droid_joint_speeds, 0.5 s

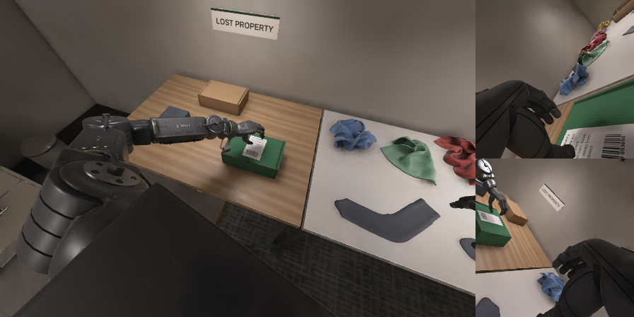R joints 66 92 -74 119 127 -32 -49, 450 -288 312, 24 29 -93, 60 71 37, 68, tips 12 -1 105, 18 80 105, 3 79 105, -11 80 102, -23 81 89. L joints 33 62 -60 93 -53 9 112, 547 249 124, 38 -29 -88, -69 54 -48, 36, tips 13 -15 104, 18 -63 105, 3 -64 105, -11 -64 102, -23 -66 92. Torso joints 822. Base. Head 35 55. Camera 112 41 680, 47 32 -82, 57 -82 0

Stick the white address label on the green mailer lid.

[0.00, 0.00, 0.00, 0.00, 0.00, 0.00, 0.00, 0.16, 0.000, 0.000, 0.000, 0.000, 0.000, 0.000, 0.000, 0.000, 0.000, 0.000, 0.000, 0.000, 0.000, 0.000, 0.000, 0.64, -0.49, -0.39, -0.79, -0.45, 1.12, -0.05, 0.55, 0.000, 0.000, 0.000, 0.000, 0.000, 0.000, 0.000, 0.000, 0.000, 0.000, 0.000, 0.000, 0.000, 0.000, 0.000, 0.000, 0.000, 0.000, 0.000, 0.00, 0.00]
